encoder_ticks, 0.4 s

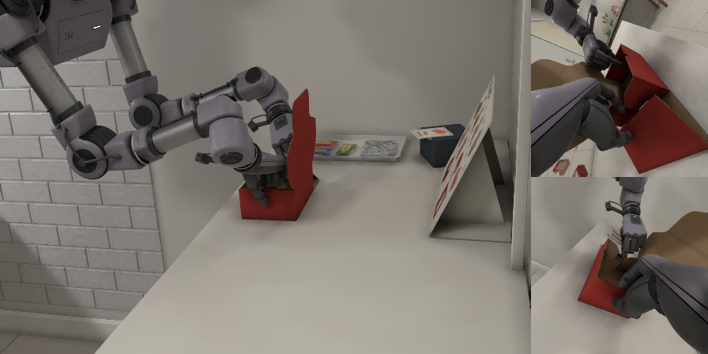R joints 19 -5 92 43 -95 -68, 509 -90 52, 5 20 -98, 19 96 21, 0, tips 15 39 123, 21 53 126, 5 44 63, -12 43 55, -28 40 51. L joints 10 -7 100 38 -78 -89, 536 100 47, 48 -12 -87, -10 98 -19, 21, tips 14 -21 124, 23 -70 125, 5 -44 70, -11 -41 62, -27 -38 56. Torso joints 477. Base. Camera 931 -1390 588, -29 90 -34, 96 28 -8
2262,1990,3091,2536,964,1277,0,15,39,123,21,53,126,5,44,63,-12,43,55,-28,40,51,2164,1969,3184,2478,1157,1036,21,14,-21,124,23,-70,125,5,-44,70,-11,-41,62,-27,-38,56,477,0,0,2048

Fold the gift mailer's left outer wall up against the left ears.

2259,1989,3083,2534,970,1270,0,18,56,117,19,32,114,5,45,63,-12,43,55,-27,40,51,2165,1985,3186,2498,1148,1033,12,16,-25,123,22,-61,124,5,-44,68,-11,-42,60,-27,-38,55,477,0,0,2048
